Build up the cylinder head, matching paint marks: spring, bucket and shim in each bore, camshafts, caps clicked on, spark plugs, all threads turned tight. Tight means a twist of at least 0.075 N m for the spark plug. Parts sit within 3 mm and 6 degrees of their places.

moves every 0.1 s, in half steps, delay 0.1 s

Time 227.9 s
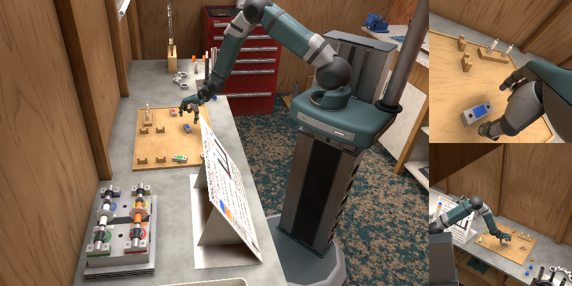C536 R473692572485599493424494565047t515504624i515589626m507543575e538564540

R502496504483520503500
R501498503492510502500
hold
hold
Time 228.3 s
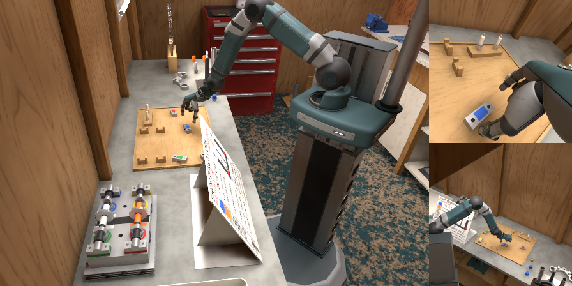C536 R473692572482597484433500575047t515504624i515589626m507543575e539563541

R500500500500500500500
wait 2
R501504498497506505500
R502510497494514513500
R503514495491520518500
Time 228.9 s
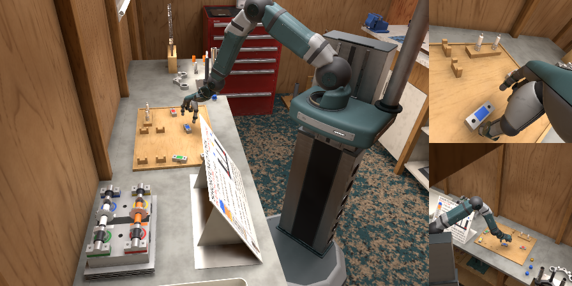C536 R473693572477596483437499578047t515504624i515589626m507543575e539564541

R503516495488524521500
R503518495487524523500
R503520495487524523500
R503518495486524524500
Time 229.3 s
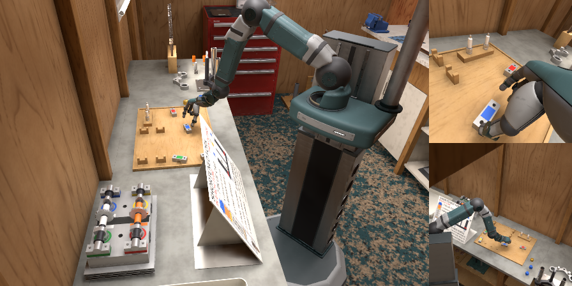C536 R473696571459589480452498588047t515504624i515589626m507543575e537569542

R503520495484522523500
R502526494488516518500
R501530496492510512500
R501532498
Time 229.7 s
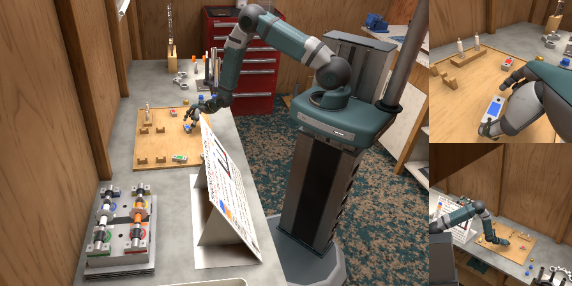C536 R473701569445581479464500593047t515504624i515589626m507543575e534575543

R502528501499502502500
R502516501
hold
hold
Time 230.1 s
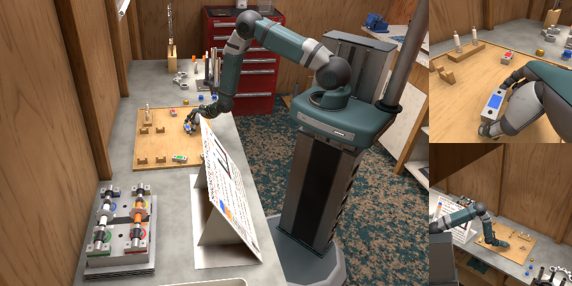C536 R473705569444580479464500593046t515504624i515589626m507543575e533579544

Rt500505500i500496500
R500500500
Rt500505500i500496500
Rt500504500i500496500
Rt500504500i500496500
Rt500504500i500496500
Rt500501500i500499500
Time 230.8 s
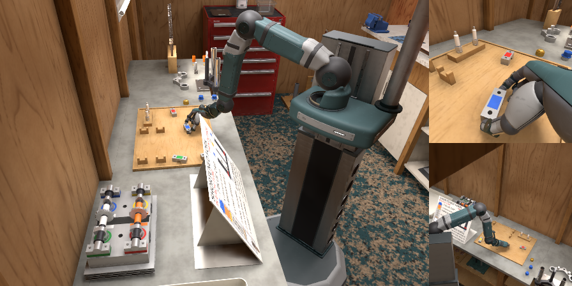C536 R473705569444580479464500593037t515511624i515583626m507543574e533579544

Rt500504500i500495500m500500498
Rt500507500i500493500m500500497
Rm500500497
Rt501508499i501492499m500500497
Rm500500497
Rm500500497
Rt500508500m500500497
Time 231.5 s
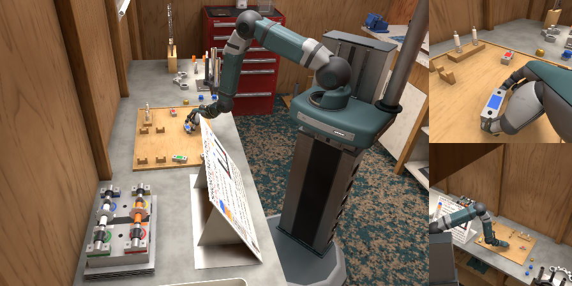C536 R473705569445580479464500593036t516512624i515582625m507543569e533579544

R497498501504494493500
R496498499508486484500m500500497
R496498499511480476500
R496500499513474473500m500500497
